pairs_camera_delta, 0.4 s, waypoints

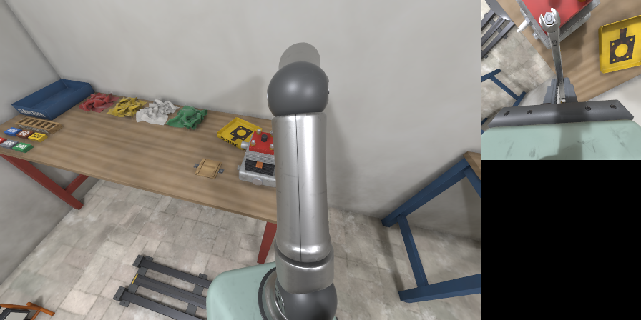R 196 -167 763, 0 66 75, -70 -54 47, 13. Head -10 48. Camera 681, 0 -66 -75

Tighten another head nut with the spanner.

position x=+22 y=+21 z=-20 rotation rx=-0.7 ry=+12.1 rz=+13.5 grip=-12 | head pan=-0.1 tilt=+0.0
